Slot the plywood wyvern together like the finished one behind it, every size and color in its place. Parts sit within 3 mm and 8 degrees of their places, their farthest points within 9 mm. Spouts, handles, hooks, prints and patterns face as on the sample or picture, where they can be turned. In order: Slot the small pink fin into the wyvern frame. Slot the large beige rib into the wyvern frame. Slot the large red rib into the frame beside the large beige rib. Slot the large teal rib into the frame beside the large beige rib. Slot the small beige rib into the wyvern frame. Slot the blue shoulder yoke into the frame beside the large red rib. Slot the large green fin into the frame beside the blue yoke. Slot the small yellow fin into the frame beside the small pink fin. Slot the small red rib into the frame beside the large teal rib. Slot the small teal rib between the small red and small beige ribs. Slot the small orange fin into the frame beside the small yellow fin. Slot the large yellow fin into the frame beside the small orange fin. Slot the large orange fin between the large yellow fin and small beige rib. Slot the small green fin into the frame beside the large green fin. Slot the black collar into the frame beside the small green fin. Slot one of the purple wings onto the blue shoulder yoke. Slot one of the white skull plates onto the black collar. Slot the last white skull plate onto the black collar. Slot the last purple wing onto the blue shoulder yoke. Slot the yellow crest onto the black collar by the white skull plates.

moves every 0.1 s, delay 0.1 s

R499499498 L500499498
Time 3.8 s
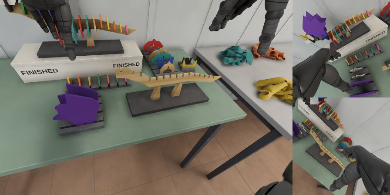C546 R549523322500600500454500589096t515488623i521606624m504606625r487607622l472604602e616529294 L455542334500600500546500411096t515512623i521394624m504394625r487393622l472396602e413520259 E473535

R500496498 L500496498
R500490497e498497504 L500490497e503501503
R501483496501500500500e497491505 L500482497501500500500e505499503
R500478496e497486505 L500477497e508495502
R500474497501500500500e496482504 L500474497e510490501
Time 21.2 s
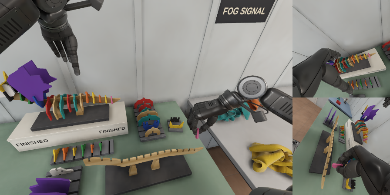C536 R552602334493600500400493501001t516540624i524556626m506555625r490543556l478542551e626570279 L443544354500600500546500411096t515512623i521394624m504394625r487393622l472396602e414534275 E473535

R506523499500481499500
R502528499500486500500
R500530499500492500500
R500527499501496500500
R500520499t502520492m500491496
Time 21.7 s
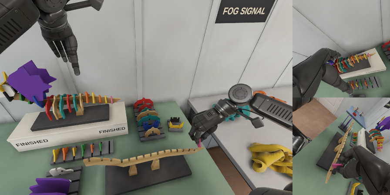C537 R554616334494600498403493476001t516540624i524556626m506555625r490543556l478542551e625567283 L443544354500600500546500411096t515512623i521394624m504394625r487393622l472396602e414534275 E473535

R499510499
R499503499
hold
hold
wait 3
R498499499
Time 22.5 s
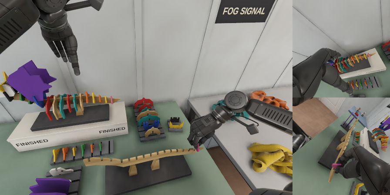C537 R554621334494600499403494476001t516540624i524555626m507556625r490543556l478542551e625567283 L443544354500600500546500411096t515512623i521394624m504394625r487393622l472396602e414534275 E473535

hold
hold
hold
R499500500
R498501501500499501500
R498503501e499493505
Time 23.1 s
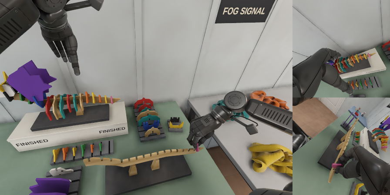C536 R553621334493600499403493475001t516540624i524555626m507555625r490543556l478542551e625566284 L443544354500600500546500411096t515512623i521394624m504394625r487393622l472396602e414534275 E473535

R499504500
R499505499
R500504499
R500504499
R500506499
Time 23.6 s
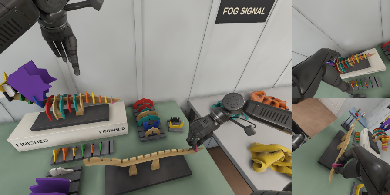C536 R553624335493600499403493475001t516540624i524555625m507555625r490543556l478542551e625565285 L443544354500600500546500411096t515512623i521394624m504394625r487393622l472396602e414534275 E473535

R500507499
R500507499
R500506499
R500506499e500495502
hold
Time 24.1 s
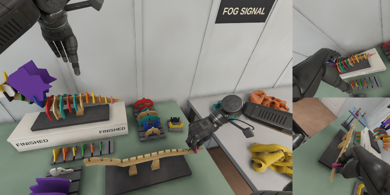C536 R553626335493600499403493475001t516540624i524555625m507555625r490543556l478542551e625564286 L443544354500600500546500411096t515512623i521394624m504394625r487393622l472396602e414534275 E473535

hold
hold
R500500499t501510496i499495498m499495497
R500498499t500499500i500499500m500499500
Ri500501500m500501500
R499498499t500498500i500501500m500502500
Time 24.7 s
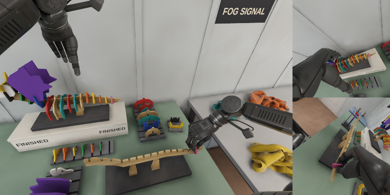C536 R553626335493600499403493475003t516539624i524557626m507556626r490543556l478542551e625563286 L443544354500600500546500411096t515512623i521394624m504394625r487393622l472396602e414534275 E473535

R499497498t500498500i500502500m500502500
R499495498t500498500i500503500m500503500
R500488498t500497500i500504500m500503500
R499482498500501499500t500497500i500502500r500498503l501498502
R497481498r500497504l500499503
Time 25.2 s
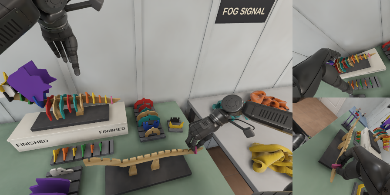C536 R553623335493600499403493475010t516535624i524560626m507560625r490543556l478542551e625564284 L443544354500600500546500411096t515512623i521394624m504394625r487393622l472396602e414534275 E473535

R494483498r500499505l501498506
R491489497t499499500r500499503l500500504
R490496497l500499502
R493501498500500499500m499500500r500500502l500500502
R497504498r500500502
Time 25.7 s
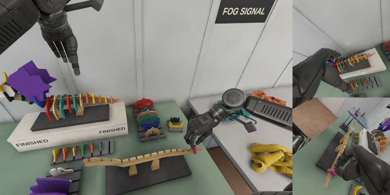C536 R550618334494600499403494476012t515533624i524561626m507561625r490540561l478540556e625563286 L443544354500600500546500411096t515512623i521394624m504394625r487393622l472396602e414534275 E473535

R500505499
R502506499r500500502l500500502
R501506499r500500502
R500506499r500500502
Rr500500502l501499501
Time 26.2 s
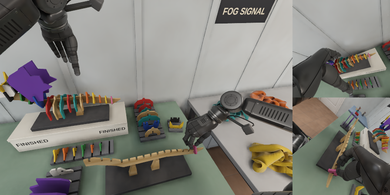C536 R550621334494600499403494476012t515534624i524561626m506561625r490540565l478540559e625563286 L443544354500600500546500411096t515512623i521394624m504394625r487393622l472396602e414534275 E473535

hold
Rt501498501
hold
hold
hold
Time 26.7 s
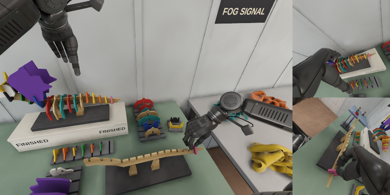C536 R550622334495600499403495476011t515535624i524561626m506561625r490540566l479539560e625563286 L443544354500600500546500411096t515512623i521394624m504394625r487393622l472396602e414534275 E473535

Rt501497501
Rt500496501
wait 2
Rt501495501
hold
R500501499
R500503499
R501505500t500495502
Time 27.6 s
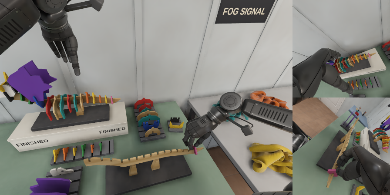C536 R550622334494600499403494476012t515534624i524561626m506561625r490540566l479539560e625563286 L443544354500600500546500411096t515512623i521394624m504394625r487393622l472396602e414534275 E473535

R502507500
R502508500t500494502
R501507499t500494501
R501504499
hold
hold
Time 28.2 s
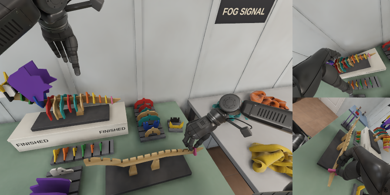C536 R551624334495600499403494476012t515534624i524561626m506561625r490540566l479539560e625563287 L443544354500600500546500411096t515512623i521394624m504394625r487393622l472396602e414534275 E473535

R500502499t500494501
R500495499
R500485499
R500470499500502501500t500499500
R498459499500505500500t500503500
R496458502500510500500t500504499e501505495
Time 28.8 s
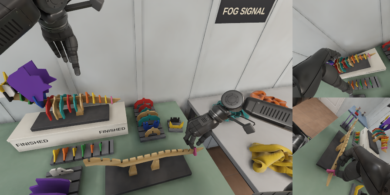C537 R551616334494600499403494478017t515529625i524561626m506561625r490540566l479539560e625563284 L443544354500600500546500411096t515512623i521394624m504394625r487393622l472396602e414534275 E473535

R493463507500515500500e500505498
R489471514500517500500
R484479519500517500500t500501500
R480487525500517500500
R477493529500518500500
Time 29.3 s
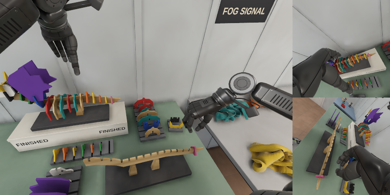C536 R546600341494600500400494505013t515533624i524561626m506561625r490540566l479539560e624562288 L443544354500600500546500411096t515512623i521394624m504394625r487393622l472396602e414534275 E473535

R476499530500519500500
R476504530501519500500
R476507530501519500500
R476509529501519500500
R477510529501520500500
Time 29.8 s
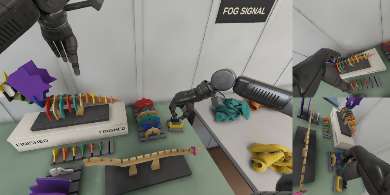C537 R533601357494600502408494538013t515533625i524561626m506561625r490540566l479539560e617556301 L443544354500600500546500411096t515512623i521394624m504394625r487393622l472396602e414534275 E473535

R477510529501520500500
R476510529501519500500
R476511530501519500500e475489527
R477511529501519500500e473488527
R477510529501520500500
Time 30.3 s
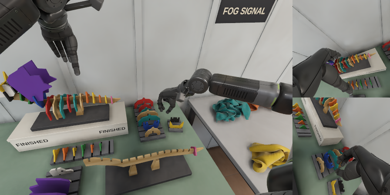C537 R521607373495600503426494567013t515533625i524561626m506561625r490540566l479539560e605551315 L443544354500600500546500411096t515512623i521394624m504394625r487393622l472396602e414534275 E473535

R478510529501520499500
R477510529501520499500
R478512529501519500500
R479515527501519500500
R481520524501519500500
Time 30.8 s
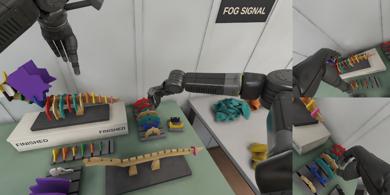C537 R510613389497600505453494588013t515533625i524561626m506561625r490540566l479539560e588549328 L443544354500600500546500411096t515512623i521394624m504394625r487393622l472396602e414534274 E473535

R483524520501519500500e464508518
R490524512500515500500e473506512
R496520505500510500500e483506507
R499509500e493505503
R500503498
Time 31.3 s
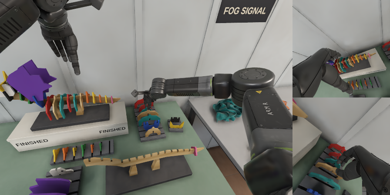C537 R504625396498600505478495597013t515533625i524561626m506561625r490540566l479539560e576553333 L443544353500600500546500411096t515512623i521394624m504394625r487393622l472396602e414534274 E473535

hold
R500498499
hold
R500502499
R500508498501501499500
R500512498
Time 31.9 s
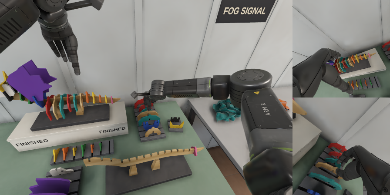C537 R504626396498600506478494597013t515533625i524561626m506561625r490540566l479539560e576554333 L443544354500600500546500411096t515512623i521394624m504394625r487393622l472396602e414534274 E473535

R500513498
R500510499t500506500i500493500m500495500
R500506498
Ri500493500m500495500
R500498499t500504500i499495499m500494500
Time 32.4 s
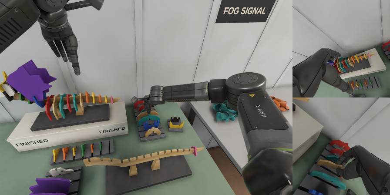C537 R504632396499600506478494597004t515537625i524556626m506557626r490540566l479539560e575556334 L443544353500600500546500411096t515512623i521394624m504394625r487393622l472396602e414534274 E473535

R500495499t500500499i499498499
R500492499t500506498i499495498m500498499l500500499
R500484499t501515494i498492497m500496496r500500498l500500498
R499475499t502523491i498489496m500493495r500500497l501500497
R499467497500496500500t503524491i497489496m499491495
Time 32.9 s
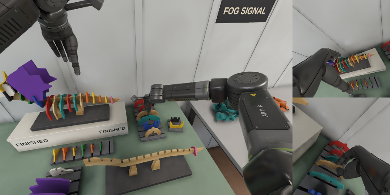C537 R504627396499600506479494597002t515537624i524553626m506555625r490540565l479539559e576554333 L443544353500600500546500411096t515512623i521394624m504394625r487393622l472396602e414534274 E473535

R499462494500490500500t503522491r500500497l501501497e511483495
R498463488500485500500r500500497e515484493
R497466481500483500500i497488495l500500497e518487490
R496471474500481500500t503521492m500490495r500500497l500500498e518489490
R495477469499481500500e518494490
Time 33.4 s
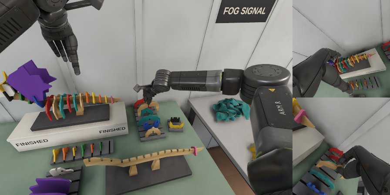C537 R503610391498600506457493590001t515539624i524554626m505555625r490540561l479539555e585546329 L443544353500600500546500411096t515512623i521394624m504394625r487393622l472396602e414534274 E473535

R495482466499481500500r500500497l500501498e517496490
R494486464500481500500
R494489462500481500500
R494490462499482500500r499501498l500501499
R494492461499481500500
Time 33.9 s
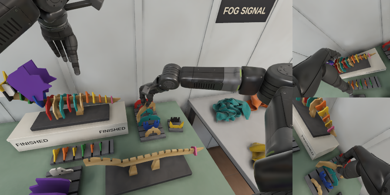C537 R501602373496600505429494570001t515538624i524553626m506555625r491540558l479540552e593545324 L443544354500600500546500411096t515512623i521394624m504394625r487393622l472396602e414534274 E473535

R494493461500481500500
R494493461500481500500r500502499l500501499
R494492462499481500500
R494492462499481500500e504498496
R494493461500481500500e504496496
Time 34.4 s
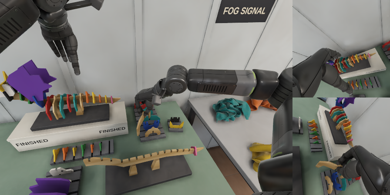C537 R498599353495600503410494542001t515538624i524553626m506555625r490542556l478542551e598546321 L443544354500600500546500411096t515512623i521394624m504394625r487393622l472396602e414534275 E473535

R494493461500482500500e503497497
R494494461499482500500e501501499
R494495462499481500500e500501500
R494497462499481500500
R494501463500481500500
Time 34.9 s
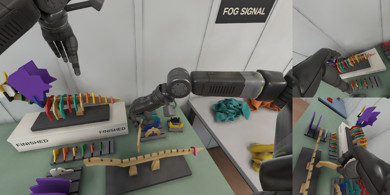C537 R495596333494600501401494510001t515538624i524553626m506555625r490543556l478542551e598545320 L443544354500600500547500411096t515512623i521394624m504394625r487393622l472396602e414534275 E473535

R494508464500482500500
R495517470500483500500
R497526480499484500500
R498528490499488500500
R499523496500494500500
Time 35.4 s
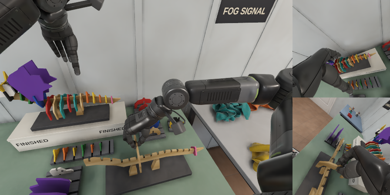C537 R493605319494600499402494479001t515538624i524553626m506555625r490543556l478542551e595549324 L443544354500600500546500411096t515512623i521394624m504394625r487393622l472396602e414534275 E473535

R499515498
hold
R500500498
hold
hold
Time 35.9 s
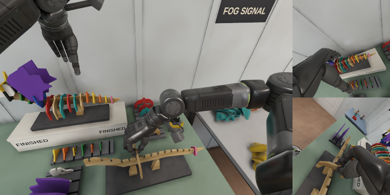C537 R493610319494600499403494476001t515538624i524553626m506555625r490543556l478542551e594551324 L443544354500600500546500411096t515512623i521394624m504394625r487393622l472396602e414534275 E473535

R500500499498504501500
R500502499497507502500
R500504498
R500504498499502501500e500498500
R499504499e499498500
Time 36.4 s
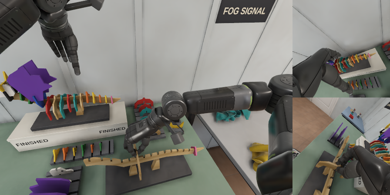C537 R493612318492600496402492482001t515538624i524553626m506555625r490543556l478542551e596551323 L443544354500600500546500411096t515512623i521394624m504394625r487393622l472396602e414534275 E473535

R499505499
R499505499
R500506499
R500507499t504522491i498489496
R500507498
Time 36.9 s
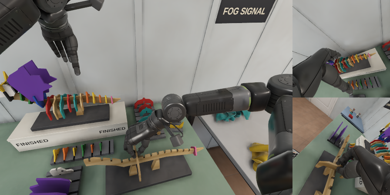C536 R492614319491600496402491483000t515538624i524553626m506555625r490543556l478542551e595552324 L443544354500600500547500411096t515512623i521394624m504394625r487393622l472396602e414534275 E473535

R501508498
R501509498
R500509499
R500509499
hold
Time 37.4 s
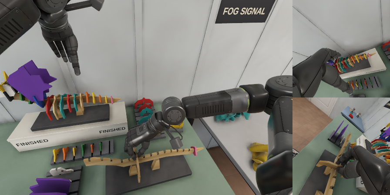C536 R493617319491600496402491483000t515539624i525553626m506555625r490543556l478542551e595553324 L443544354500600500546500411096t515512623i521394624m504394625r487393622l472396602e414534275 E473535

Rt502521491i496488495
hold
hold
R500501498t501511497i498494498m500495498
R500499498t501500500i500501500m500499500
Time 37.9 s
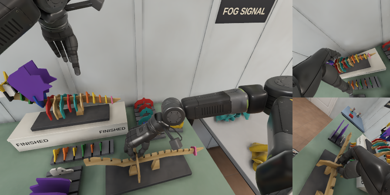C536 R493617319491600496402491483000t515539624i525553626m506555625r490543556l478542551e595553324 L443544354500600500546500411096t515512623i521394624m504394625r487393622l472396602e414534275 E473535

R500498498t500499500m500501500
Rt500499500i500502500m500502500
R500498498t500499500i500502500m500502500
R500496498t500498500i500503500m500503500
R500489499501498499500t500495500i499507500m500504500r500500503l501498502
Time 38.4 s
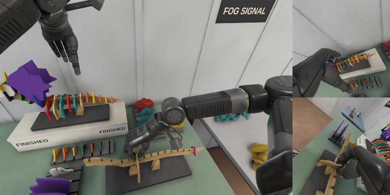C537 R493617319492600496402491483006t515536625i526556626m507557625r490543556l478542551e595553324 L443544354500600500546500411096t515512623i521394624m504394625r487393622l472396602e414534275 E473535

R499482499501497499500t500497500i499505499r500499504l501497503
R497481499501497499500i499503499r500498507l501498506
R494483498501497499500i499500499l500499505
R492490497501497499500r500500504
R491496496502497499500r500500502l500500502
